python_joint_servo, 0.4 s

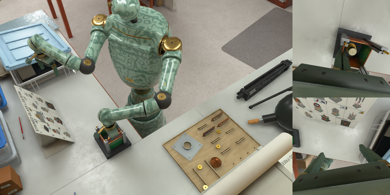R joints 80 -23 63 109 33 152 36, 408 -398 1122, 0 0 -100, 0 -100 0, 110. L joints 78 22 -88 75 -134 99 -3, 529 118 938, 0 0 -100, -44 -90 0, 2. Torso joints 397. Base. Camera 1028 661 2142, -54 -33 -77, -50 87 -2
right.servo_j([1.394, -0.408, 1.096, 1.905, 0.580, 2.647, 0.621])
right.gripper.move(0.110)
left.servo_j([1.361, 0.379, -1.534, 1.300, -2.334, 1.721, -0.048])
left.gripper.move(0.002)
torso.move(0.397)
base.move(0.000, 0.000, 0.000)

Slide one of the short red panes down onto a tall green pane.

left.servo_j([1.343, 0.373, -1.536, 1.285, -2.339, 1.700, -0.046])
left.gripper.move(0.000)
